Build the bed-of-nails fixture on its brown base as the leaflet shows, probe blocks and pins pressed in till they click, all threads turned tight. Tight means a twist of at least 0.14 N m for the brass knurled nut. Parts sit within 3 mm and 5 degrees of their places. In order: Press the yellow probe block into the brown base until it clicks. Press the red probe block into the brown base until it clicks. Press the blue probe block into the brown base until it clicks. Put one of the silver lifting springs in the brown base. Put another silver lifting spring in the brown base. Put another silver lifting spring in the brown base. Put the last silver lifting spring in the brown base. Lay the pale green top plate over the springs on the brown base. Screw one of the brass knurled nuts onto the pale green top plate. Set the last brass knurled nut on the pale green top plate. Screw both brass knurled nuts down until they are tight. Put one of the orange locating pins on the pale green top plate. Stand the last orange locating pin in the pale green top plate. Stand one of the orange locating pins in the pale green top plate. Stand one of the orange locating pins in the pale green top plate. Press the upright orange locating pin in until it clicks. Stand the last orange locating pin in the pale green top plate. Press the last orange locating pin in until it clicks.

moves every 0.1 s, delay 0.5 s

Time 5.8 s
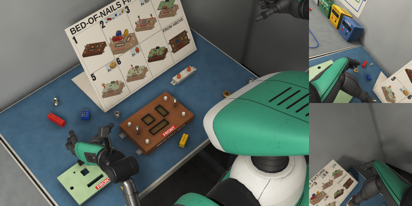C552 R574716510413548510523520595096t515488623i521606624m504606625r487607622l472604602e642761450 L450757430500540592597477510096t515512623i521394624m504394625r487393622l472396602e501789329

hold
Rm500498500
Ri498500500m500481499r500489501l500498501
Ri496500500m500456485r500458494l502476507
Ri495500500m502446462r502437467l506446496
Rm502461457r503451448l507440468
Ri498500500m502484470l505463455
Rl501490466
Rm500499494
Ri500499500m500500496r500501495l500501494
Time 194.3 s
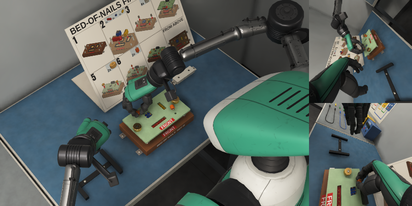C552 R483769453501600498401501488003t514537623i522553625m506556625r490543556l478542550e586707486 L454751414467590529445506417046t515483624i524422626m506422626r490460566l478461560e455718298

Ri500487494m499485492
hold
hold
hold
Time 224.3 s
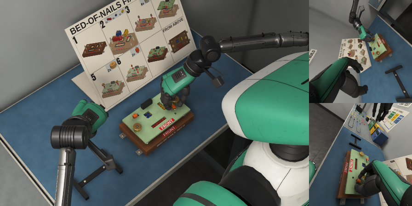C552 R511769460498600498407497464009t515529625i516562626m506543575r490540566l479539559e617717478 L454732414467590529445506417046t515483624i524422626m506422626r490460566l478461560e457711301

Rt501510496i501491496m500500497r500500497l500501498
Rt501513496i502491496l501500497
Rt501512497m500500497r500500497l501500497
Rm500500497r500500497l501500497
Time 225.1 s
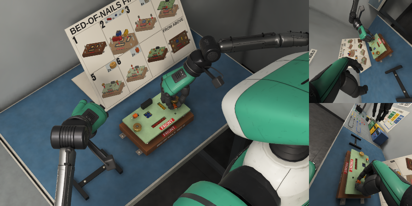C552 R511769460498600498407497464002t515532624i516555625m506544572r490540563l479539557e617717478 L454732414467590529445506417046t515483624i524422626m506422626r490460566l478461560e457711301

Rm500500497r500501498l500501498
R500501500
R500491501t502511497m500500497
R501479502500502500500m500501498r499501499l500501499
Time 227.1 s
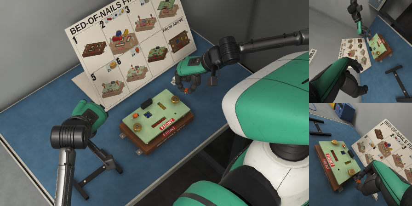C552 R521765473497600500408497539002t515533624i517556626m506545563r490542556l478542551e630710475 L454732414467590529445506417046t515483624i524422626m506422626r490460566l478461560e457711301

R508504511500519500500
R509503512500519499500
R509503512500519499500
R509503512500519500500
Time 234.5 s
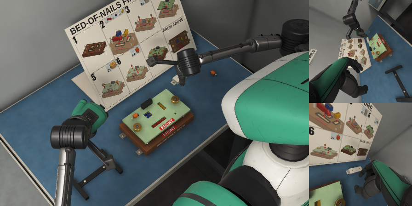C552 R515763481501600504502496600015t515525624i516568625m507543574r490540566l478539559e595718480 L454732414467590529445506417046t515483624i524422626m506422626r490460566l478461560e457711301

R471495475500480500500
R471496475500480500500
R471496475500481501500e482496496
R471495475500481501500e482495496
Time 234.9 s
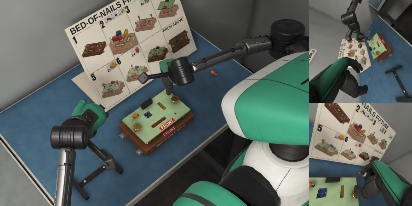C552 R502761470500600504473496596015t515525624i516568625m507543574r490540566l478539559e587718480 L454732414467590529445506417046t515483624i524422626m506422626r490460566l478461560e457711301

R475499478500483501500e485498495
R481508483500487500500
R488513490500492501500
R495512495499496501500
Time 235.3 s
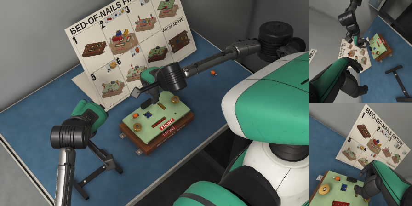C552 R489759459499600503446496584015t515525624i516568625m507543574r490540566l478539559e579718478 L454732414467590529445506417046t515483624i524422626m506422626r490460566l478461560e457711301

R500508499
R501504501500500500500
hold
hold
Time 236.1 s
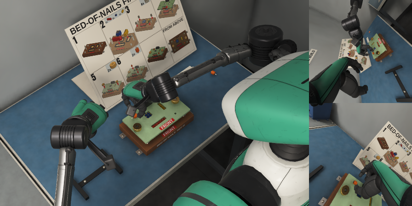C552 R481764451498600503430496571015t515525624i516568625m507543574r490540566l478539559e574719475 L454732414467590529445506417046t515483624i524422626m506422626r490460566l478461560e457711301

R500505500500501500500
R500510500500502500500
R501512500
R501511500500501500500
R501509500
R500505500
R500502500
hold
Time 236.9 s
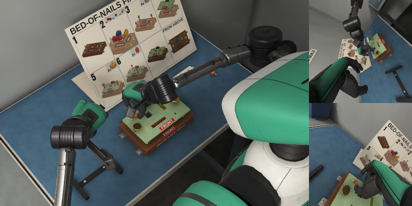C552 R481766451498600503431496573015t515525624i516568625m507543574r490540566l478539559e574721475 L454732414467590529445506417046t515483624i524422626m506422626r490460566l478461560e457711301

hold
Rt500503500i499497500
hold
Ri500496500 L500500500
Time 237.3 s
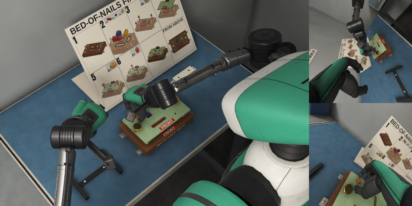C552 R481769451498600503432496573016t515525624i516568625m507543574r490540566l478539559e574722475 L454732414467590529445506417046t515483624i524422626m506422626r490460566l478461560e457711301

Rt500504500i500496500
Ri500496500
Ri500496500
Rt500504500i500496500
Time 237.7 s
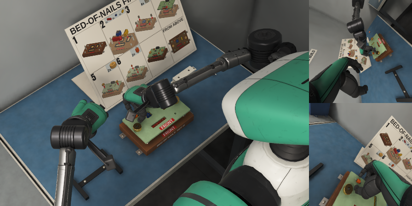C552 R481769451498600503432497573014t515526624i515567625m507543574r490540566l478539559e574722475 L454732414467590529445506417046t515483624i524422626m506422626r490460566l478461560e457711301

Ri501496500
Rt500504500i501496500
Rt500504500i501496500
Rt500504500i500496500
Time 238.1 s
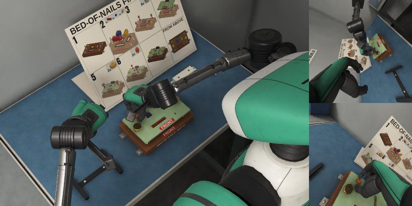C552 R481769451498600503432497573009t515529624i515562625m507543574r490540566l478539559e574722475 L454732414467590529445506417046t515483624i524422626m506422626r490460566l478461560e457711301

Rt500501500i500499500
Rt500505498i500495498m500500499r500500499l501500499
Rt501510497i502491496m500500497r500500497l501500497
hold
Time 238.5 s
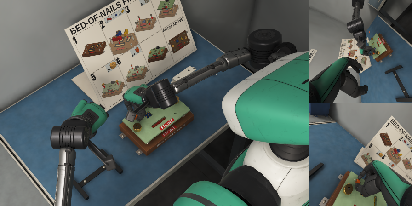C552 R481769451498600503432497573004t515532624i516558625m507543574r490540566l478539559e574722475 L454732414467590529445506417046t515483624i524422626m506422626r490460566l478461560e457711301

Rt501510497i501491497m500500497r500500497l501500497
Rm500500497r500500497
Rt501510497m500500497l500500498
Rm500500497r500500497l500500498
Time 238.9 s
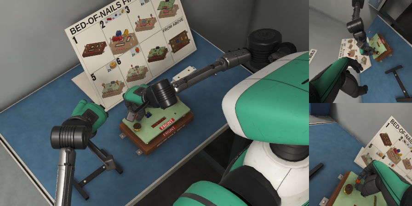C552 R481769451498600503432496573002t515532624i516556625m507543574r490540565l479539559e574722475 L454732414467590529445506417046t515483624i524422626m506422626r490460566l478461560e457711301

R500494501
R502481501500499500500m500500497r500501497l500501498
R506474504500494500500e510486509
R514477509500487500500m500500497l500501498e524484513
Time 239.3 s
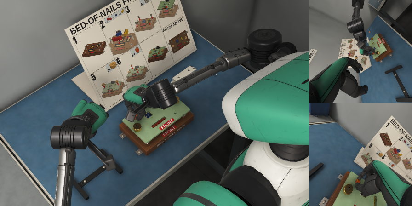C552 R481769451498600503432496573001t515533624i516556625m507543569r490540561l479540555e574722475 L454732414467590529445506417046t515483624i524422626m506422626r490460566l478461560e457711301

R520484514500483500500r499501499
R523489515500481500500
R523492515500481500500m500501499r499501499l500501499
R522493515500481500500
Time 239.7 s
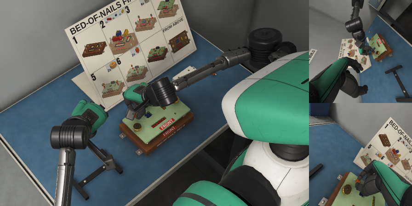C552 R481764452498600503431496572001t515533624i516556625m507544566r491541558l479540553e576719476 L454732414467590529445506417046t515483624i524422626m506422626r490460566l478461560e457711301

R521493515500480500500
R522494515500480500500
R522494515500481500500
R522495515499481500500
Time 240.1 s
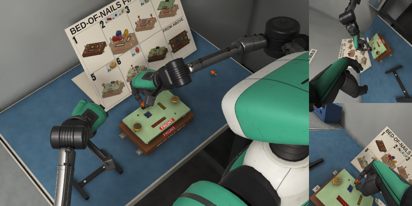C552 R490758457497600502415496552001t515533624i516556625m507544564r490542557l478541551e592714481 L454732414467590529445506417046t515483624i524422626m506422626r490460566l478461560e457711301

R522498515499481500500
R522501515500481500500
R522505515500480499500
R522509515500480499500
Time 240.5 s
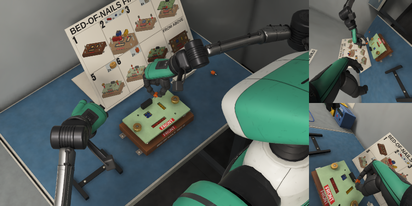C552 R499756464497600501403496526002t515533624i516556625m507545563r490542556l478542551e608710482 L454732414467590529445507417046t515483624i524422626m506422626r490460566l478461560e457711301

R522513515500480500500
R522516515500481500500
R521517515500481500500
R521518514500480500500
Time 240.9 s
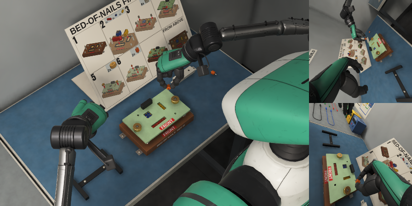C552 R508755470496600500400496498002t515533624i516556625m507545563r490542556l478542551e619707480 L454732414467590529445506417046t515483624i524422626m506422626r490460566l478461560e457711301

R522518514500480500500
R522518515501480500500
R522518515501480500500
R521518514500481500500e495501502
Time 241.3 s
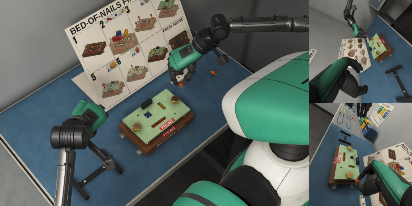C552 R518761476497600498405497470002t515533624i516556625m507545563r490542556l478542551e625707478 L454732414467590529445506417046t515483624i524422626m506422626r490460566l478461560e457711301

R518519512500483499500e494503502
R513522509500487499500e494507501
R508522505500493500500e494507501
R504516503500497500500
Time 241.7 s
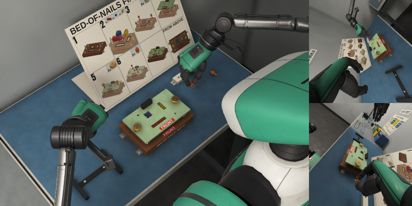C552 R527769482497600498417497444002t515533624i516556625m507545563r490542556l478542551e626709477 L454732414467590529445506417046t515483624i524422626m506422626r490460566l478461560e457711301

R501508501
R500504499
hold
hold
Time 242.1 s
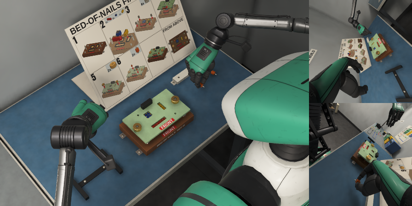C552 R534778487498600497431496427002t515533624i516556625m507545563r490542556l478542551e624711478 L454732414467590529445506417046t515483624i524422626m506422626r490460566l478461560e457711301

hold
hold
hold
hold
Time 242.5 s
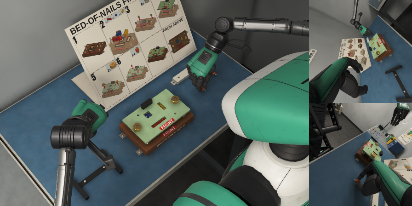C552 R535781487498600497433496426002t515533624i516556625m507545563r490542556l478542551e623712478 L454732414467590529445506417046t515483624i524422626m506422626r490460566l478461560e457711301

R500501500
R500503500
R500504500
R500504500
R500503500
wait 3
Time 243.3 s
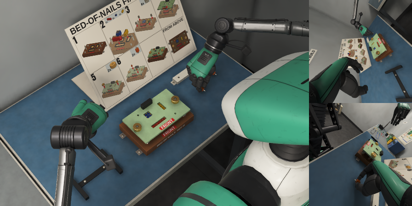C552 R535782487498600497433496426002t515533624i516556625m507545563r490542556l478542551e623712478 L454732414467590529445506417046t515483624i524422626m506422626r490460566l478461560e457711301

Rt500505499i501495499
Rt500499500i500499500
Ri500501500
Rt500499500i500502500
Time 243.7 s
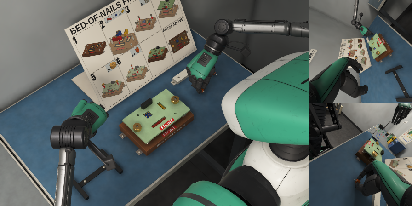C552 R535783487498600497433496426002t515533624i516556625m507545563r490542556l478542551e622713478 L454732414467590529445506417046t515483624i524422626m506422626r490460566l478461560e457711301

Rt500498500
Rt500497500i499503500
Rt500492500i499510500m500500502r500500503l500499503
Rt500495500m500499507r500499504
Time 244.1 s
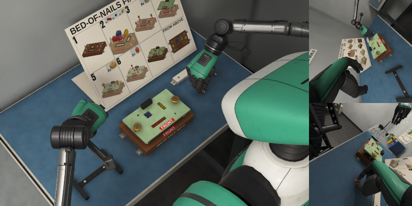C552 R535783487498600497433496426004t515532624i516557626m507545563r490542556l478542551e623713478 L454732414467590529445506417046t515483624i524422626m506422626r490460566l478461560e457711301

Ri500507500m500500505r500498507l501498506
Rm500500503l500499503
Rm499500502r500500504l500500503
Rr500500502l500500502
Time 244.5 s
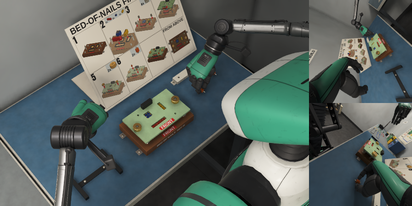C552 R535783487498600497433496426010t515528624i515561626m507545564r490542557l478541552e623713478 L454732414467590529445506417046t515483624i524422626m506422626r490460566l478461560e457711301

Rm500500502r500500502
Rm500500502
Rm500500502l501500501
Rm500500502r500500501
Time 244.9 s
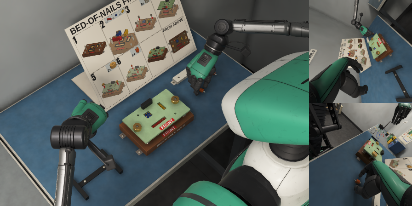C552 R535783487498600497433496426016t515525624i515568626m506544570r490540564l478540557e623713478 L454732414467590529445506417046t515483624i524422626m506422626r490460566l478461560e457711301

Rm500500502
Rm500500502l500499501e502509497
Re503515495
Re501517495
R500500500e501516495
Re501517494
Re500518493
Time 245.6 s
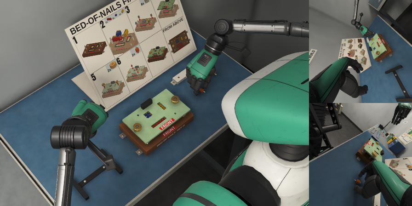C552 R534783487498600497433496426016t515525624i516569626m506543574r490540566l479539559e623714477 L454732414467590529445506417046t515483624i524422626m506422626r490460566l478461560e457711301

Re499519492
R501500500e498521491
Re497523490
Re496524489
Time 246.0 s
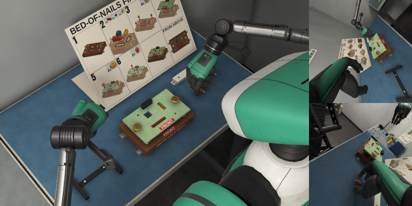C552 R535783487498600497433496426016t515525624i516569626m506543574r490540566l478539560e623721475 L454732414467590529445506417046t515483624i524422626m506422626r490460566l478461560e457711301

R500500500e494524488
Re492525487
R501500500502500501500e494521487
R501500499504500503500e502514489
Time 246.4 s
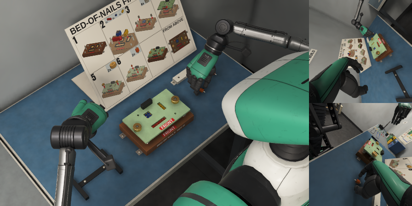C552 R535783487498600497433496426016t515525624i516569626m506543574r490540566l478539560e623730471 L454732414467590529445506417046t515483624i524422626m506422626r490460566l478461560e457711301

R502498499506499506500
R503498498509499510500
R503497498511499512500
R503497497511498513500
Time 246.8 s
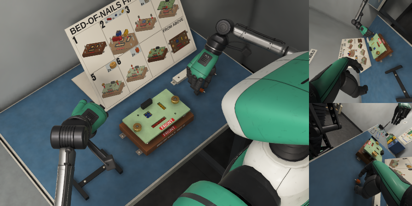C552 R535783487497600497432496426016t515525624i516569626m506543574r490540566l478539560e620740466 L454732414467590529445506417046t515483624i524422626m506422626r490460566l478461560e457711301

R503498497511498514500
R503499498512499514500
R503500498512499514500
R503500498511498514500
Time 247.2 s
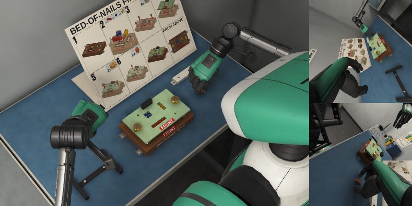C552 R535782487484598510434497425016t515525624i516569626m506543574r490540566l478539560e628741462 L454732414467590529445506417046t515483624i524422626m506422626r490460566l478461560e457711301

R503501498511498514500
R503502498512499513500
R503503498512499513500
R503503498511499513500
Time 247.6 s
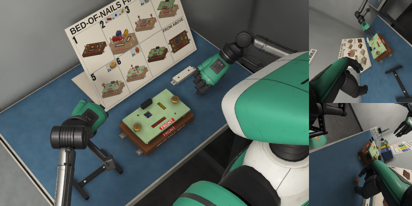C552 R535781487464590525436496423016t515525624i516569626m506543574r490540566l478539560e638741455 L454732414467590529445506417046t515483624i524422626m506422626r490460566l478461560e457711301

R502504498510499512500
R502504499509499510500
R502502500507499508500
R501501500504499505500
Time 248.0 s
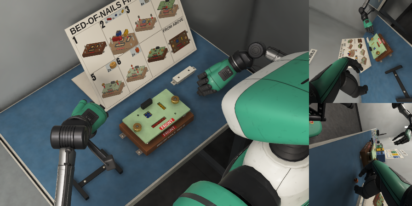C552 R536782486447575539438497421016t515525624i516569626m506543574r490540566l478539560e644745444 L454732414467590529445506417046t515483624i524422626m506422626r490460566l478461560e457711301

R500501500502500502500
R500501499501500501500
R500500499
hold
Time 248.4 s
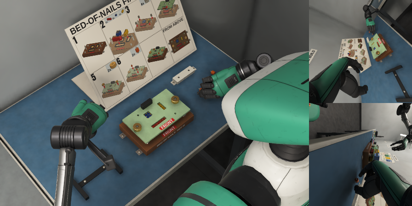C552 R536782486435561547440498420016t515525624i516569626m506543574r490540566l478539560e645749434 L454732414467590529445506417046t515483624i524422626m506422626r490460566l478461560e457711301

hold
hold
R499502500500499500500
R498503499500498499500
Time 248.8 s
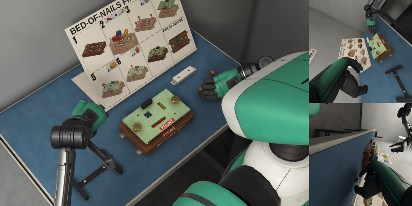C552 R536782486434558548440498420016t515525624i516569626m506543574r490540566l478539560e645750432 L454732414467590529445506417046t515483624i524422626m506422626r490460566l478461560e457711301

R498503499
R499503500
hold
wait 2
Rt501505500i500494500
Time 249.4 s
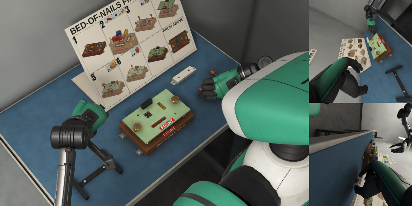C552 R536783486434558547442499419016t515525624i516569626m506543574r490540566l478539560e644750433 L454732414467590529445506417046t515483624i524422626m506422626r490460566l478461560e457711301

hold
Rt500504500i500494500
Rt500504500i500494500
Ri500494500
Rt500504500i501493500
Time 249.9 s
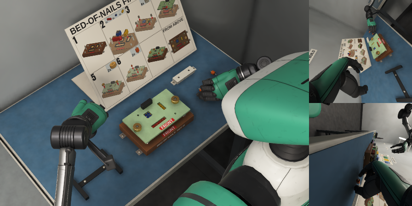C552 R536784486434559547442499419014t515526624i516567626m506543574r490540566l478539560e644750433 L454732414467590529445506417046t515483624i524422626m506422626r490460566l478461560e457711301

Rt500504500i501493500
Rt500501500i501497499
Rt500505498i501493497m500500499r500500499l501500499
Rt501510497i502489495m500500497r500500497l501500497
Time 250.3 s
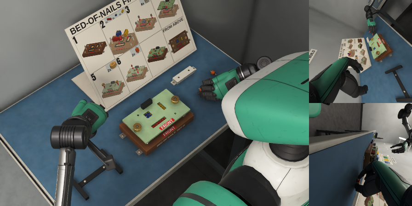C552 R536784486434559547442499419005t515532624i516559626m506544574r490540566l478539560e644750433 L454732414467590529445506417046t515483624i524422626m506422626r490460566l478461560e457711301

Rt501513496i501492496
Rt502512496m500500497r500500497l501501497
Rt502511497m500500497r500500497l501501497
Rt502509497m500500497r500500497
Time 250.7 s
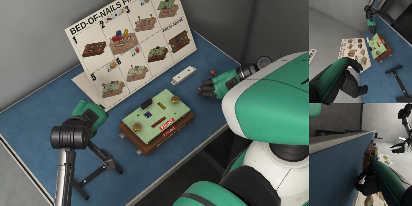C552 R536784486434559547442499419003t515531625i516555626m506544574r490540566l478539560e644750433 L454732414467590529445506417046t515483624i524422626m506422626r490460566l478461560e457711301

hold
R499493500m500500497r500501497l500500498 L500504500
R499481500 L500511500
R496473497496503500500 L500517500
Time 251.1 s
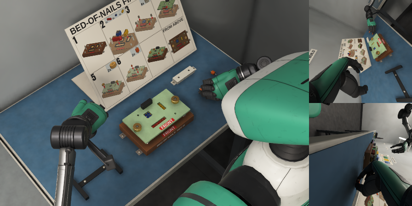C552 R536784486434559547442499419002t515533624i516556626m506544570r490540562l479540556e644750433 L454732414467590529445506417046t515483624i524422626m506422626r490460566l478461560e457711301

R490473494491508501500m500500497r500501498l500501498 L500519499
R486477492488511501500 L500519499
R485482491486511500500 L500519499
R484485491485512500500m500501498r500501499l500501499 L500519500
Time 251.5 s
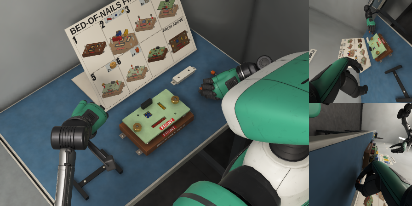C552 R535780486434559547442499419002t516533624i516556626m506544567r490540559l479540553e645750434 L454734414467590529445506417046t515483624i524422626m506422626r490460566l478461560e457711301

R484486491485512501500 L500519500
R485485491485512501500 L500517500
R485486491486512501500r499501499 L500516499
R485486491486512501500 L500511500
